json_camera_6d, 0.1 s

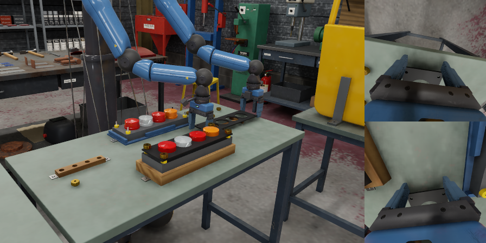R 75 34 1346, -5 94 34, -68 -28 68, 87. L 342 -47 1579, -2 93 36, 68 28 -68, 86. Base. Camera 525, 3 -94 -35
{"right": {"position": [0.075, 0.034, 1.346], "rotation": [-0.732, 0.199, -0.651, -0.679, -0.282, 0.677], "gripper": 0.087}, "left": {"position": [0.342, -0.047, 1.579], "rotation": [0.733, -0.232, 0.640, 0.680, 0.278, -0.678], "gripper": 0.086}, "base": [0.000, 0.000, 0.000]}

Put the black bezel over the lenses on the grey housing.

{"right": {"position": [0.079, 0.025, 1.345], "rotation": [-0.735, 0.210, -0.645, -0.677, -0.281, 0.680], "gripper": 0.087}, "left": {"position": [0.338, -0.052, 1.574], "rotation": [0.732, -0.219, 0.645, 0.681, 0.276, -0.679], "gripper": 0.086}, "base": [0.000, 0.000, 0.000]}
